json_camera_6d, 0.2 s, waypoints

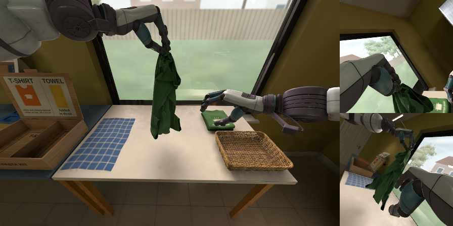R 171 9 466, -48 48 74, -66 -75 6, 60, tips 21 18 153, 30 98 155, 6 98 154. L -18 -236 405, 54 33 77, -54 84 2, 0, tips 17 -46 153, 29 -61 154, 5 -64 155. Base. Head 0 35. Camera 581, 0 -82 -57
{"right": {"position": [0.171, 0.009, 0.466], "rotation": [-0.578, 0.461, -0.673, -0.663, -0.746, 0.059], "gripper": 0.060, "thumb": [0.021, 0.018, 0.153], "index": [0.030, 0.098, 0.155], "middle": [0.006, 0.098, 0.154]}, "left": {"position": [-0.018, -0.236, 0.405], "rotation": [0.640, 0.434, -0.634, -0.545, 0.838, 0.024], "gripper": 0.000, "thumb": [0.017, -0.046, 0.153], "index": [0.029, -0.061, 0.154], "middle": [0.005, -0.064, 0.155]}, "base": [0.000, 0.000, 0.000], "head": [0.000, 0.609]}

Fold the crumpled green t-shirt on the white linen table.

{"right": {"position": [0.171, 0.009, 0.466], "rotation": [-0.578, 0.461, -0.673, -0.663, -0.746, 0.059], "gripper": 0.060, "thumb": [0.021, 0.017, 0.153], "index": [0.030, 0.098, 0.155], "middle": [0.006, 0.099, 0.154]}, "left": {"position": [-0.018, -0.236, 0.404], "rotation": [0.639, 0.435, -0.634, -0.545, 0.838, 0.025], "gripper": 0.000, "thumb": [0.024, -0.074, 0.142], "index": [0.029, -0.045, 0.147], "middle": [0.006, -0.053, 0.149]}, "base": [0.000, 0.000, 0.000], "head": [-0.001, 0.609]}
